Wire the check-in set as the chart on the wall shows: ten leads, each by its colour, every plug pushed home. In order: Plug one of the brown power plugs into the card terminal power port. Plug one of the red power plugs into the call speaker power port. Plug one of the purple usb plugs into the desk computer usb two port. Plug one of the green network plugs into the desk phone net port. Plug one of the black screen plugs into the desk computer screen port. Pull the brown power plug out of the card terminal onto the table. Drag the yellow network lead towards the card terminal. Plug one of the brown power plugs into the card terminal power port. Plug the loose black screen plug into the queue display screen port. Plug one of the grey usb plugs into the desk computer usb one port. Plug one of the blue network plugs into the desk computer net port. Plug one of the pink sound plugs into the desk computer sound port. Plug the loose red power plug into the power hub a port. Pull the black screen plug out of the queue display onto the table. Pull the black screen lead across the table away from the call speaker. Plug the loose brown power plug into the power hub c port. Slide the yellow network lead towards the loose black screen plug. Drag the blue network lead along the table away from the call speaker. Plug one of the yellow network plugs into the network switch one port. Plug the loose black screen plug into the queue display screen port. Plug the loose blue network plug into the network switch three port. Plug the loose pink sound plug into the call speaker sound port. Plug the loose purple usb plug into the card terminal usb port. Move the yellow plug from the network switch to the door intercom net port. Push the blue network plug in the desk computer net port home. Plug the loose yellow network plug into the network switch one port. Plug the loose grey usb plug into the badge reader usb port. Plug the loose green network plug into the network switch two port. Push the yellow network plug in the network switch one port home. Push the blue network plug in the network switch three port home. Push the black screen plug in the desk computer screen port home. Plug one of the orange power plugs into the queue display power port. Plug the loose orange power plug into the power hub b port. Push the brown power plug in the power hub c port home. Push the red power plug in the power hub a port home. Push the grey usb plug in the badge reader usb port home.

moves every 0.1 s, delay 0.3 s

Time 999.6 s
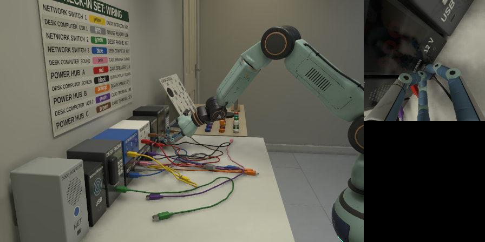C513 R481585546418553521552585489009t500508640i514504645m486504645e579491490

R494499501t500502498
R496500500t500498502i482494489m517494489
R498500500t500498503
hold
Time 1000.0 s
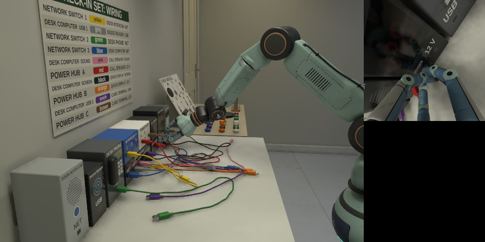C513 R479585546418553521552585489003t500515633i506499641m494500641e578492490

Rt500499502i482494488m518494489
R500500500t500499501
Rt500497502i484494489m516494490
Rt500485507i494500496m506500496
